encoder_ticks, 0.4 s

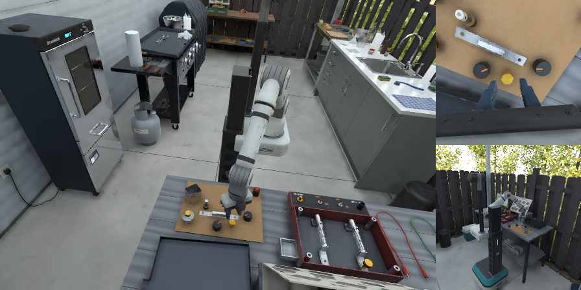R joints 106 44 91 0 45 -47, -104 -570 939, 0 1 -100, 86 51 1, 40. Torso joints 568. Base. Camera -154 -1118 1726, -5 77 -63, 99 12 7
3255,2554,3078,2049,2565,1516,40,568,0,0,2048

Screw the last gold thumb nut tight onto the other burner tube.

3252,2589,3068,2045,2536,1518,40,568,0,0,2048
